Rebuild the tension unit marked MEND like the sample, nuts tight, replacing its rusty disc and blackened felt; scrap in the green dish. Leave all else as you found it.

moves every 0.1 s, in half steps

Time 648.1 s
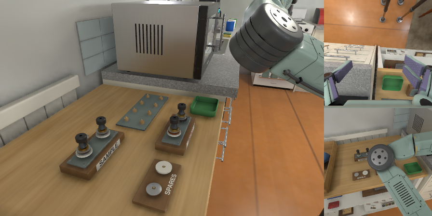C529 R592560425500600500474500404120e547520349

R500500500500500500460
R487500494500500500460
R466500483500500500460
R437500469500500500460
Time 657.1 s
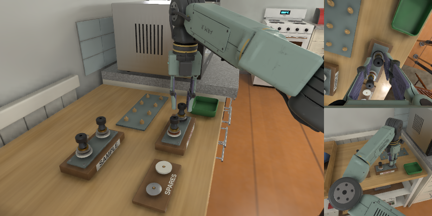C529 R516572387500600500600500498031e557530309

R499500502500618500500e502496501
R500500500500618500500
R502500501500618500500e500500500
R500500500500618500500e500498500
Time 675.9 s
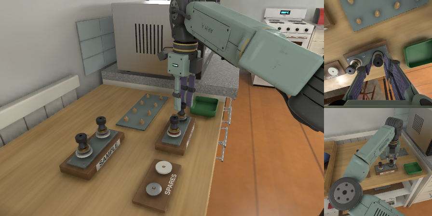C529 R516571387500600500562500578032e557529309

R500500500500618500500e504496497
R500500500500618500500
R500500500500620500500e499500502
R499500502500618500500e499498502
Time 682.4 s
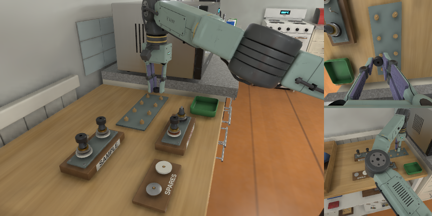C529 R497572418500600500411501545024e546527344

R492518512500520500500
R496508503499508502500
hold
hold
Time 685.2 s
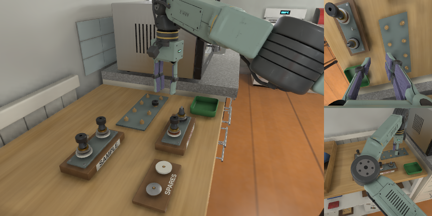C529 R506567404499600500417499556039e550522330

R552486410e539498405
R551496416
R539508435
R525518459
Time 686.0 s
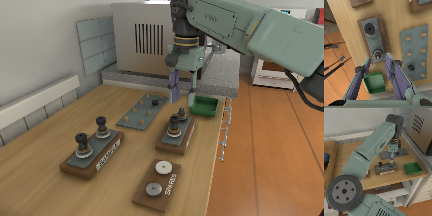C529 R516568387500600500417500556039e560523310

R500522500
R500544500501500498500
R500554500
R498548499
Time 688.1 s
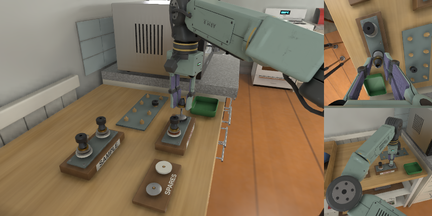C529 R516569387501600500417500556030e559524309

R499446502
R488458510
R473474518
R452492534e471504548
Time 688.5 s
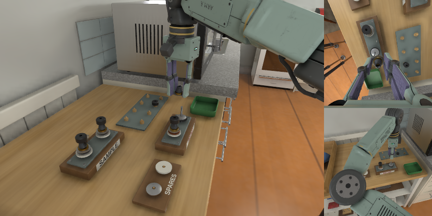C529 R514562389501600500417501556030e559520313

R436508546e462514562
R427522557
R424534558
R428546554
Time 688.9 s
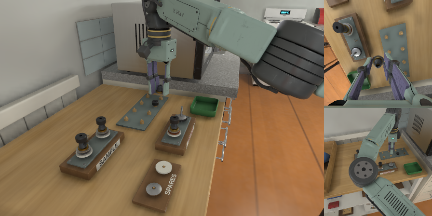C529 R498567401502600500417502556030e551523328

R443552543
R463548529
R479538516
R491524504
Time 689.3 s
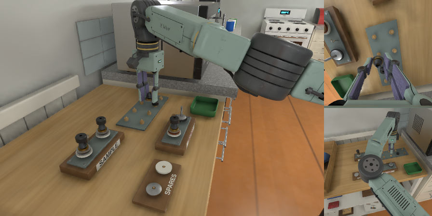C529 R491576406501600500417501556030e546528336

hold
hold
hold
R500518504
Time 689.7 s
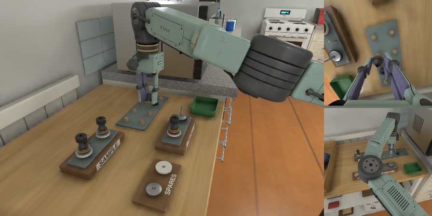C529 R491576406500600500417500556030e546529336

R500534504
R498546504
R498542499
R500530500
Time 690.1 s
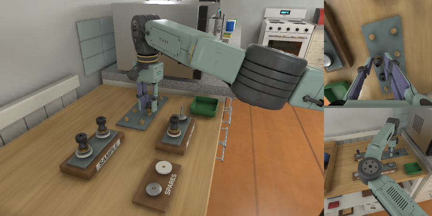C529 R491585406501600500417501556030e545532335

R500516500
R500510500
R500508500
hold
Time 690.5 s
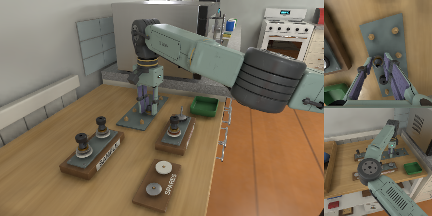C529 R491587406501600500417500556030e545534335

hold
R500502500500500500510
hold
hold
hold
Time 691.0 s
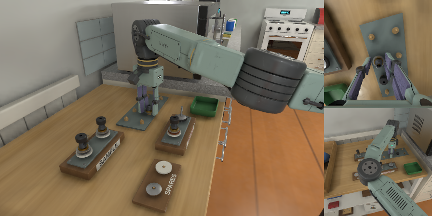C529 R491587406501600500417500556040e545534335

R500496500
R500482500
R500464500
R500448500
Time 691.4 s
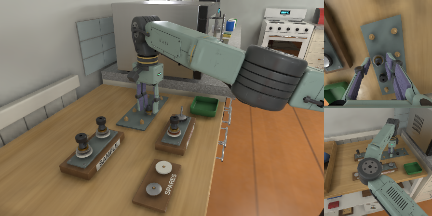C529 R491584406500600500417500556040e545532335

R503438499500500500493
R517436488
R537442471
R559450454
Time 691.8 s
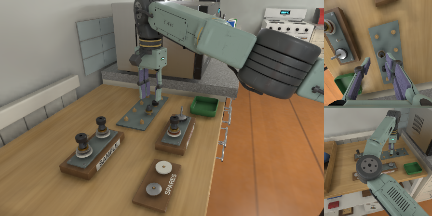C529 R494571404500600500417500556040e548526333

R576462442
R584476435e540488411
R581492436
R565508450
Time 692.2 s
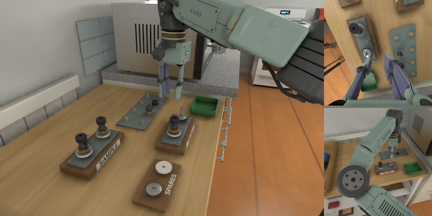C529 R508565393499600500417499556033e556522315

R543518468
R521516486
hold
hold
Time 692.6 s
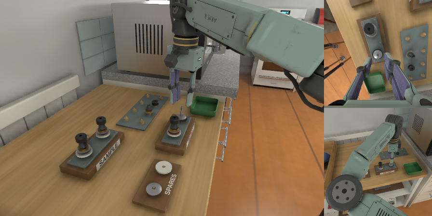C529 R516568387500600500417500556033e560523310

hold
R501524498
R503546499
R503558499
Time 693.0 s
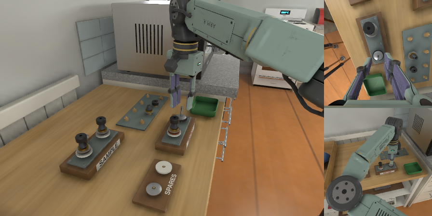C529 R516572387500600500417500556033e559525309

R500552500
R500534500
R500518500
hold
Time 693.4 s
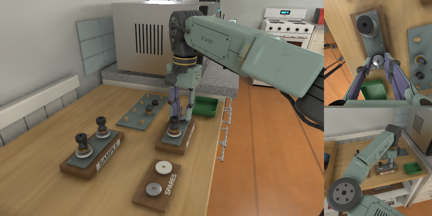C529 R516580387500600500417500556033e559528308

R500504500
hold
hold
R500504500500500500493
hold
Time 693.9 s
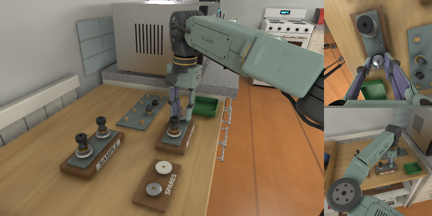C529 R516580387500600500417500556032e559528308

hold
hold
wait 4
R500500500
R498494499
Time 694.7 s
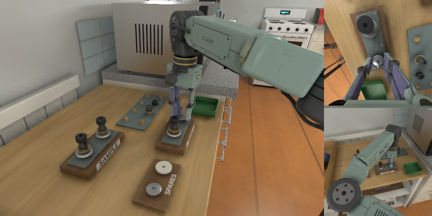C529 R516580387500600500417500556030e559528308

R498486499
R499478502
R500472500
R500468500
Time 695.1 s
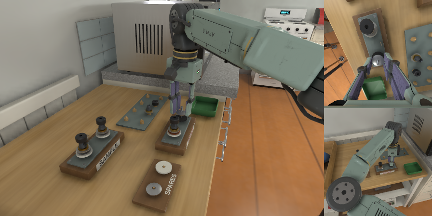C529 R516575387500600500417500556030e559526308

R500472500
R500478500
R500488500
hold
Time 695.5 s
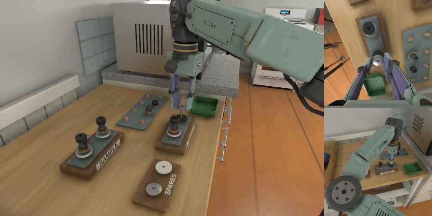C529 R516571387500600500417500556030e560524309

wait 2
R500482500
R497464501
R479460503
R454474506e483498530
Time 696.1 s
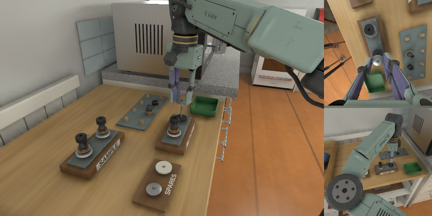C529 R515566387500600500417500556030e560522310

R422492512e470510546
R401512515
R392530515
R402544513
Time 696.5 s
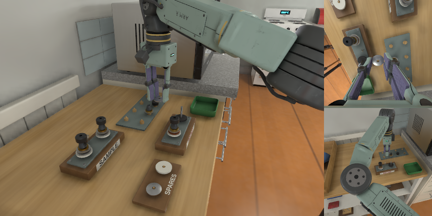C529 R499566389502600500417501556030e552525322

R428550511
R457546505
R481528502
hold
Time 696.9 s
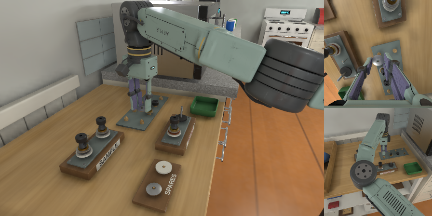C529 R486576391501600500417501556030e548529328

hold
R500500500
R500504500
R498518504
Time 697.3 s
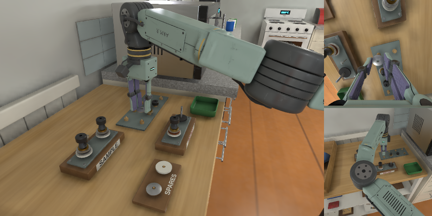C529 R486576391500600500417500556030e548530328

R497534505
R497544505
R499542502
R500530500
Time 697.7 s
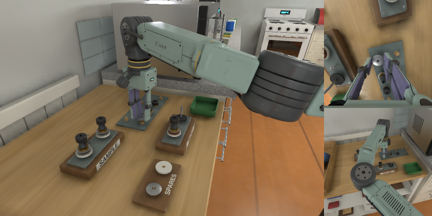C529 R486585392500600500417500556030e548533327

R500516500
R500508500
R500508500
hold
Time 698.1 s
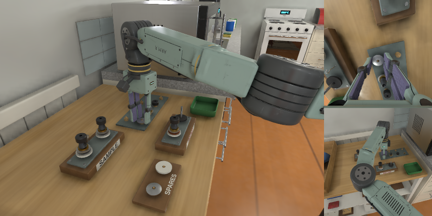C529 R486586392500600500417500556030e547534327

hold
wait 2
R500502500500500500510
hold
hold
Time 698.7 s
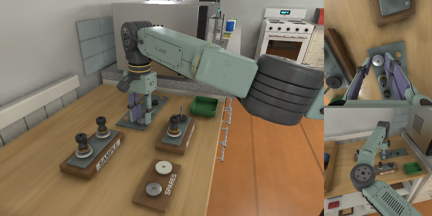C529 R486587392500600500417500556039e547535327

hold
R500494500
R500486500
R507470499500500500505
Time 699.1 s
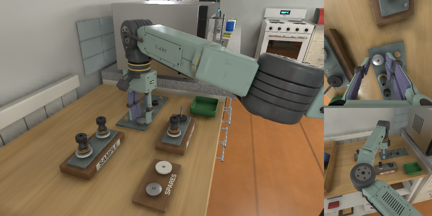C529 R486585392500600500417500556040e547534327

R519448498
R538436495
R558434491
R572444489
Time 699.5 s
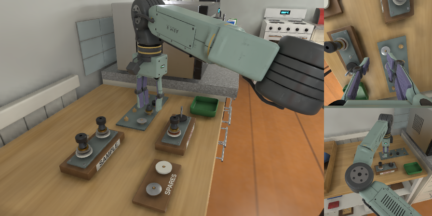C529 R493574391500600500417500556045e551528323

R583454490e529476456
R588466490
R589478488
R574494490
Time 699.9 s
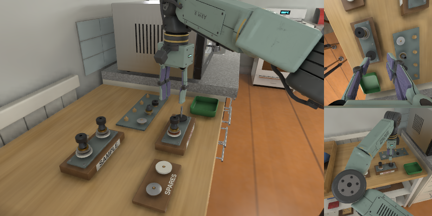C529 R512566389499600500417499556045e557523314

R552510495
R526516497
hold
hold
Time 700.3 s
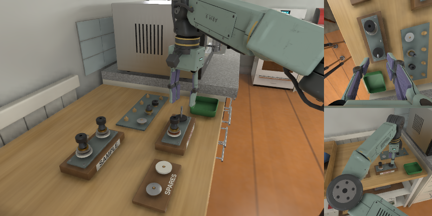C529 R517568388500600500417500556045e560523310

hold
hold
R500516500
R500530500
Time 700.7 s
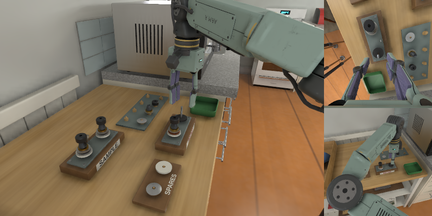C529 R517570388500600500417500556045e559523310

R500544500
R500548500
R500546500
R500536500
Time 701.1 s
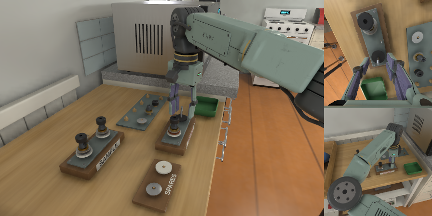C529 R517579388500600500417500556045e559527309

R500522500
R500510500
hold
R500502500
R500500500500500500487
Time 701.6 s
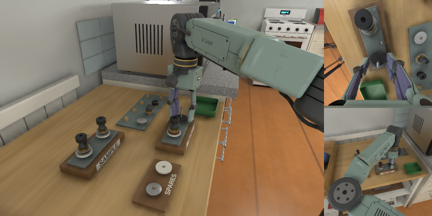C529 R517581388500600500417500556045e558529308

hold
hold
hold
hold
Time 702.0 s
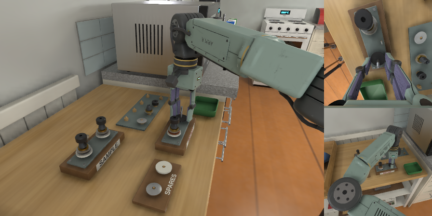C529 R517581388500600500417500556036e558528308

hold
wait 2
R500486500
R500470500
R500452500
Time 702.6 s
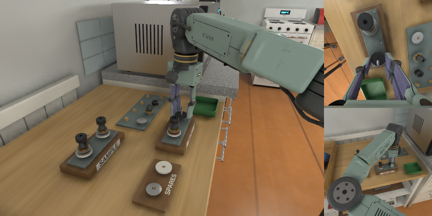C529 R517577388500600500417500556036e559527308

R502444501e503480508
R500442500
R501444503500502500500
R508456511500516500500
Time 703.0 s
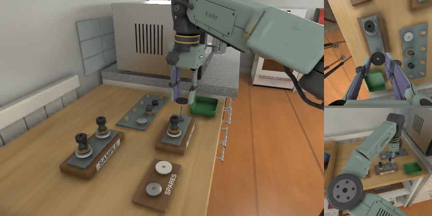C529 R517565389500600500418500557036e560522310

R520472523500532500500
R530486538500540500500
R541496552500542500500
R548506560500540500500
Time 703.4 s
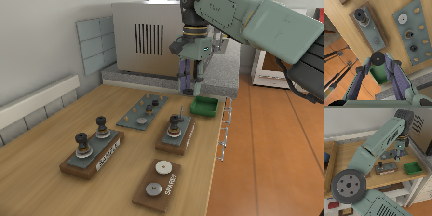C529 R524563397500600500437500577036e558521314

R551512564500540500500
R550520561500540500500
R549526558500540500500e474520538
R545534554501542498500
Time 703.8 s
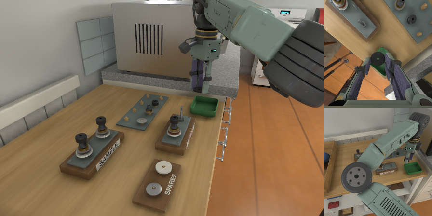C529 R533567408500600500458500591036e553523322

R537538547501540498500
R524536532501540498500
R515532519500538500500
R506520505500524500500
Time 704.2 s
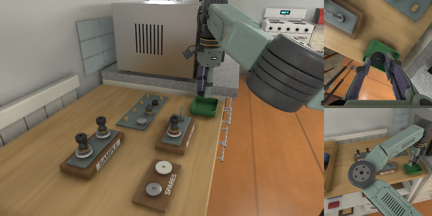C529 R539574415500600500485500599036e549528327

hold
hold
hold
R503512504
R506526505
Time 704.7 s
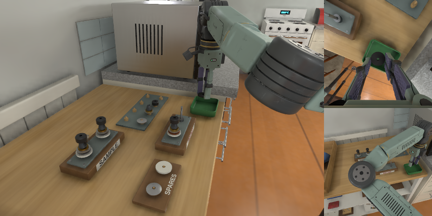C529 R539576416500600500489500599036e549529327

R504544504
R502552501
R500550500
R500540500
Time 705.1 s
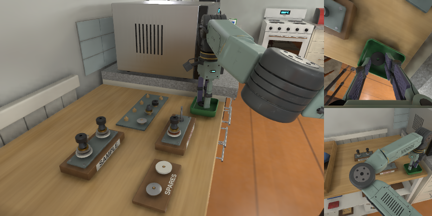C529 R540585416501600499489501599036e548533327

R500524500
R500514500
hold
hold
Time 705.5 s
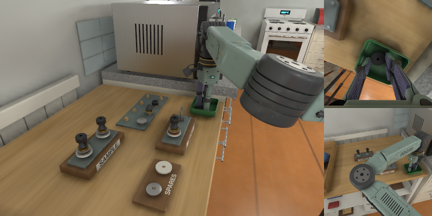C529 R540589416500600500489500599036e547535327

hold
R500500500500500500510
hold
hold
hold
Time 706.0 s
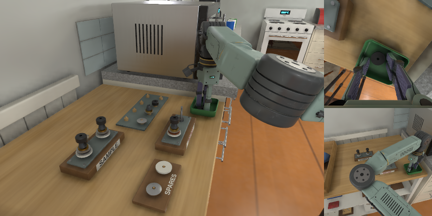C529 R540589416500600500489500599046e547535327

hold
hold
R500492500
R500482500
R500466500
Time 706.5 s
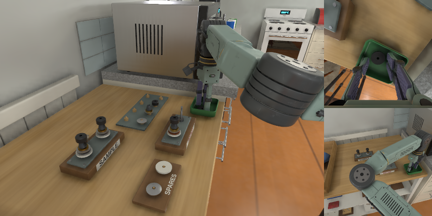C529 R540587416500600500489500599046e547534327

R500456500
R496448491500494500500
R488444474500484500500e513478482
R476446450500476500500e521480462
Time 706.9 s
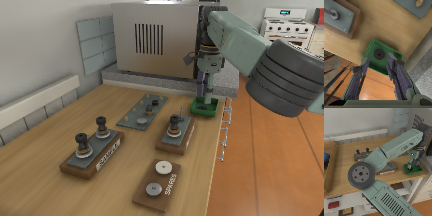C529 R539579415500600500486500599046e549530325

R462450423500472500500e530486441
R454458405500472500500
R450468399500474500500
R447476395500474500500
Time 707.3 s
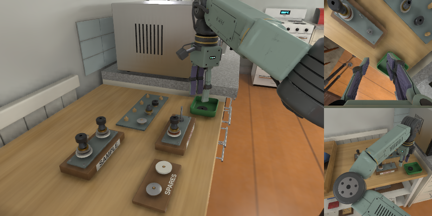C529 R530568396500600500466500594046e556527312

R447480395498472499500
R448486394498472499500
R446492393498472499500
R447498395499474502500e547482454
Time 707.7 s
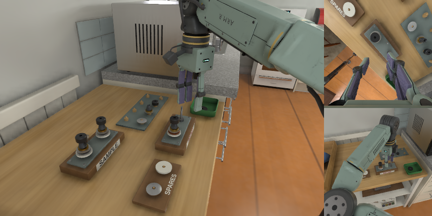C529 R520565374501600500448500585046e565527300

R446504393499474502500e547480459
R446510393499472502500e538494463
R449520396500472500500e527512469
R454534405498472499500e520518474
